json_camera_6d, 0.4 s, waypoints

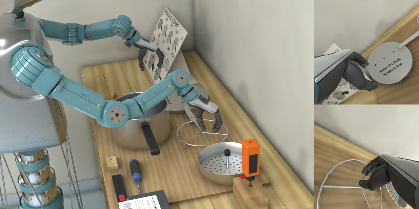R 191 85 1815, 8 89 46, 95 7 -30, 23, tips 15 29 124, 23 65 126, 7 69 128. L -26 -164 2099, 7 88 46, -95 20 -24, 59, tips 15 -10 125, 21 -84 126, 4 -85 125. Base. Camera 994, -7 -88 -46
{"right": {"position": [0.191, 0.085, 1.815], "rotation": [0.303, -0.458, 0.835, 0.950, 0.075, -0.304], "gripper": 0.023, "thumb": [0.015, 0.029, 0.124], "index": [0.023, 0.065, 0.126], "middle": [0.007, 0.069, 0.128]}, "left": {"position": [-0.026, -0.164, 2.099], "rotation": [0.300, 0.424, -0.854, -0.951, 0.200, -0.235], "gripper": 0.059, "thumb": [0.015, -0.010, 0.125], "index": [0.021, -0.084, 0.126], "middle": [0.004, -0.085, 0.125]}, "base": [0.000, 0.000, 0.000]}

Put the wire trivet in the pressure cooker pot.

{"right": {"position": [0.167, 0.075, 1.810], "rotation": [0.302, -0.469, 0.830, 0.950, 0.080, -0.301], "gripper": 0.022, "thumb": [0.016, 0.028, 0.125], "index": [0.023, 0.065, 0.126], "middle": [0.006, 0.066, 0.126]}, "left": {"position": [-0.026, -0.164, 2.099], "rotation": [0.300, 0.424, -0.854, -0.951, 0.200, -0.235], "gripper": 0.060, "thumb": [0.015, -0.009, 0.125], "index": [0.021, -0.084, 0.126], "middle": [0.004, -0.084, 0.125]}, "base": [-0.001, 0.000, 0.000]}
